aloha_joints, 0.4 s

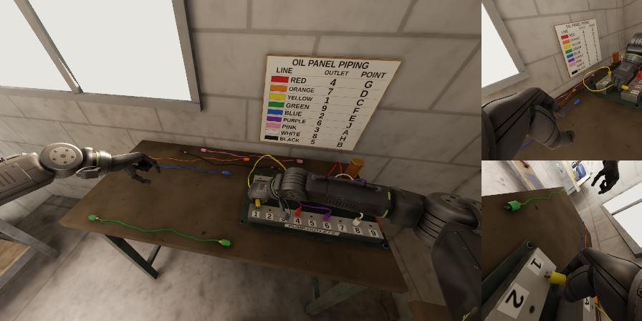R joints 68 43 -89 109 56 -43 -3, 505 -60 45, 27 -7 -96, 32 95 2, 0, tips 13 32 104, 14 44 104, 6 37 57, -8 34 50, -18 34 45. L joints 97 79 -107 105 130 -35 -22, 504 273 177, -1 -47 -88, -86 46 -23, 17, tips 13 -19 105, 13 -60 105, 5 -36 62, -8 -34 55, -18 -33 50. Torso joints 745. Base. Head 0 42. Camera 137 1 572, 74 0 -67, 0 -100 0
[1.701, 1.381, -1.873, 1.828, 2.267, -0.602, -0.384, 0.21, 0.013, -0.019, 0.105, 0.013, -0.060, 0.105, 0.005, -0.036, 0.062, -0.008, -0.034, 0.055, -0.018, -0.033, 0.050, 1.195, 0.749, -1.552, 1.897, 0.975, -0.750, -0.045, 0.00, 0.013, 0.032, 0.104, 0.014, 0.044, 0.104, 0.006, 0.037, 0.057, -0.008, 0.034, 0.050, -0.018, 0.034, 0.045, 0.745, 0.000, 0.000, 0.000, 0.001, 0.733]

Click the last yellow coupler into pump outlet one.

[1.701, 1.380, -1.873, 1.828, 2.267, -0.602, -0.384, 0.21, 0.012, -0.019, 0.105, 0.012, -0.060, 0.105, 0.005, -0.037, 0.061, -0.008, -0.034, 0.055, -0.018, -0.033, 0.050, 1.191, 0.747, -1.552, 1.894, 0.970, -0.748, -0.043, 0.00, 0.013, 0.033, 0.103, 0.014, 0.042, 0.104, 0.006, 0.037, 0.057, -0.009, 0.034, 0.050, -0.018, 0.034, 0.046, 0.745, 0.000, 0.000, 0.000, 0.001, 0.733]
